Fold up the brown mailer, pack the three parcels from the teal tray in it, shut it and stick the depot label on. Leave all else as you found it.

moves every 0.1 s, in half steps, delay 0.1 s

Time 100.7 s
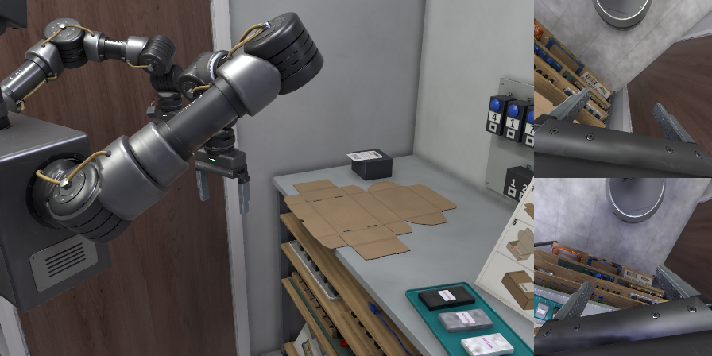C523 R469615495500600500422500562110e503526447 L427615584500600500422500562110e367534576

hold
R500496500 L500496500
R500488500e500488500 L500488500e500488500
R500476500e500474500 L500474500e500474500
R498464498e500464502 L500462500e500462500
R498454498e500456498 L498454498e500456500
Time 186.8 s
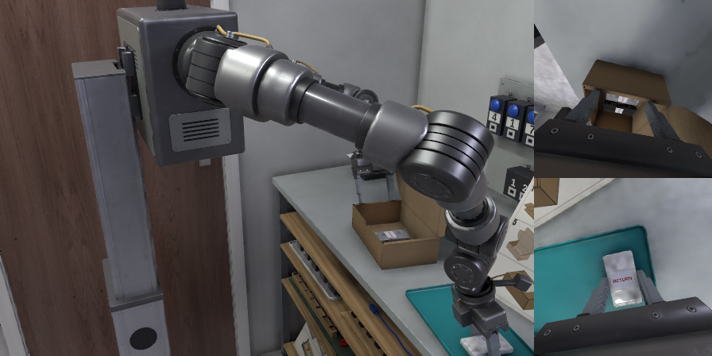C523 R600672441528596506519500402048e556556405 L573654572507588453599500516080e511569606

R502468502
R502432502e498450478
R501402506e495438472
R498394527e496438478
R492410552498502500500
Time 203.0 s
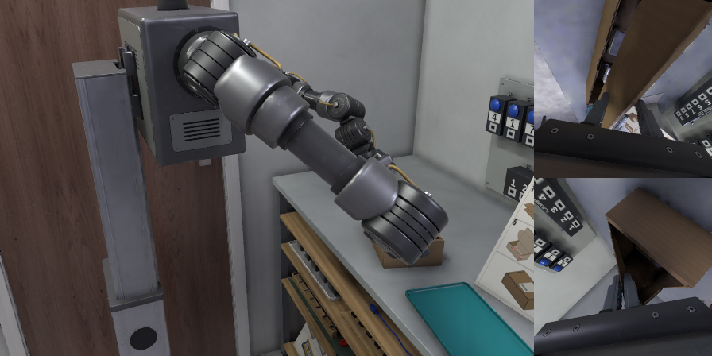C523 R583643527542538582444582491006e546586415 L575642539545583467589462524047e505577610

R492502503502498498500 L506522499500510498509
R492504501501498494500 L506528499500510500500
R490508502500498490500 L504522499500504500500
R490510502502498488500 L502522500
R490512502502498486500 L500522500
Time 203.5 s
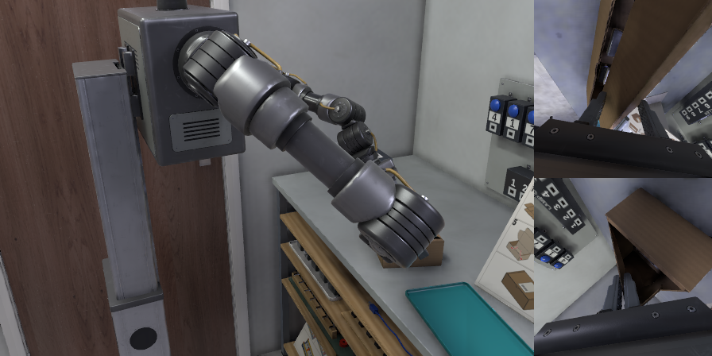C523 R582645527545534582450586491006e544589416 L576646539544583464590461520057e505579610

R490512502502498486500 L498520500
R490512502502498488500 L498518500
R492508501501498492500
L500510502
hold
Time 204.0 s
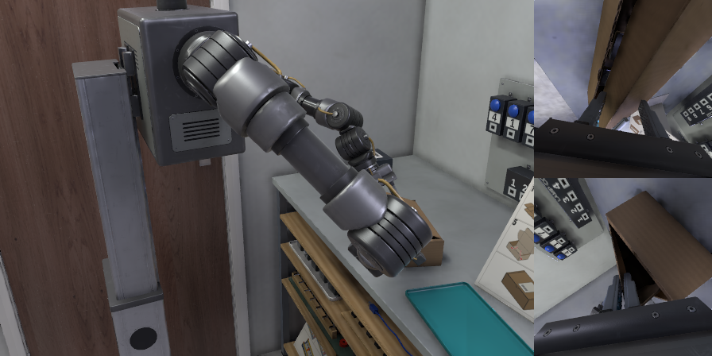C523 R581647527549528583461592492006e541593417 L575649539544582464590460519057e504580610

hold
L480496503498500502513
R496500501500498502514 L460486505
L464494504
L482506501500500502500
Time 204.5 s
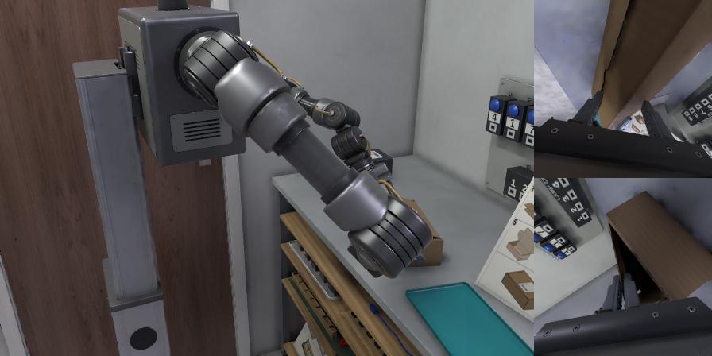C523 R580647527548528583461592492016e541593417 L570647539544582464590461519070e501581614

R500500498
R499498494
R490492479
R480486463
R469482448
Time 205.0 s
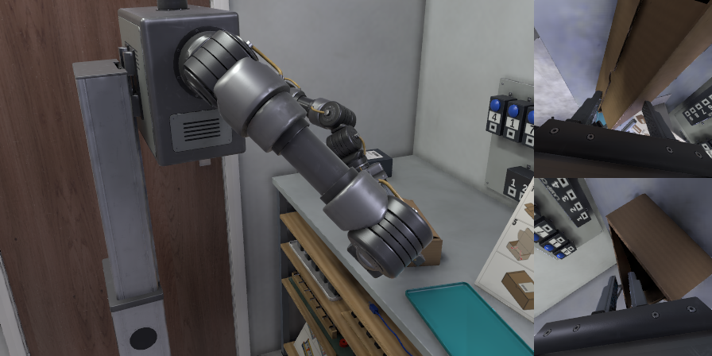C523 R579647524548529583460591491020e540592413 L569648539544583464590461519070e501581614

R468478444 L498506500
R477472459 L494518501
R486468478e504472473 L492530499
R492464489e507474481 L492534499
R494464491 L492534501
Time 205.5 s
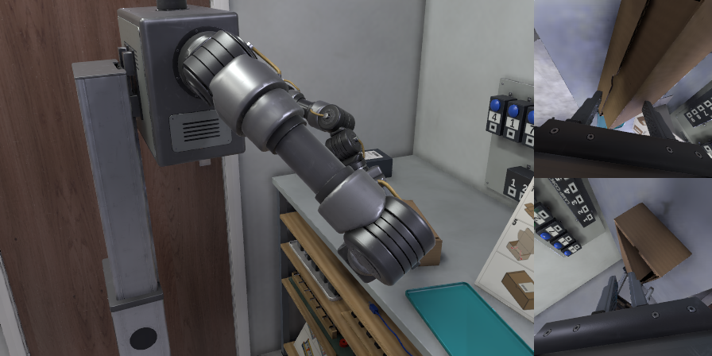C523 R573639514548528583460591492020e539585403 L568652539543583464590461519070e500584613

R494464489 L494534501
R494466487 L496532501
R495480493 L498520500
R498492498
hold
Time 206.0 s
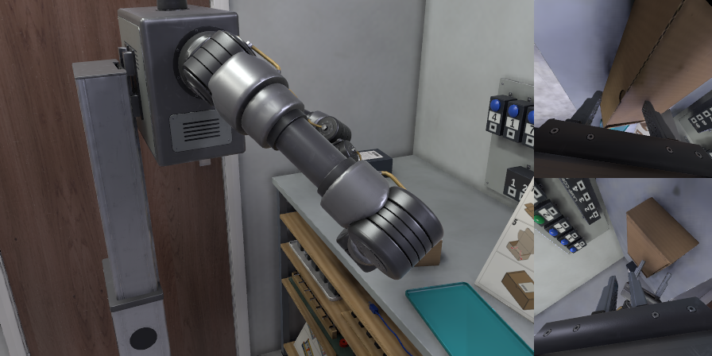C523 R571632511548528583460591492020e538581399 L567658539543583464590461519070e498587612

hold
R500502500
hold
R500500498
R498500498 L500504500
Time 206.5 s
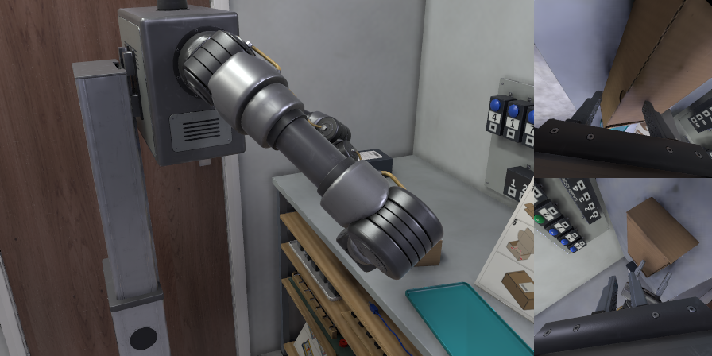C523 R571632511548528583460591492020e538581399 L567658539544583464590461519070e498587612

hold
hold
R502500500
hold
R502486500500500502500 L499484516504496499494e504484513
R504462501499500506500 L497446543513490494500
